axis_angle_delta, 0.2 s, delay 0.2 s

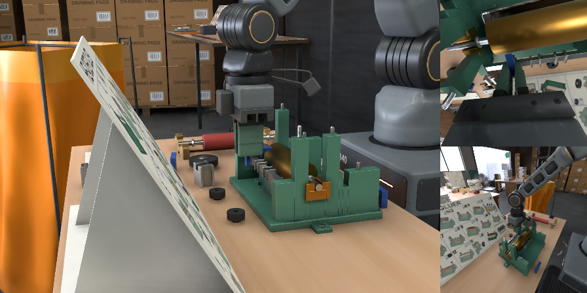R 445 145 83, 0 0 -100, 0 100 0, 9. Base. Camera 675 927 297, -22 -94 -25, -97 23 -3

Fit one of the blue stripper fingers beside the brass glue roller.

position: 0.0 0.0 -0.1; rotation: 0.91 -0.41 -0.03 0.5; gripper: 2.4
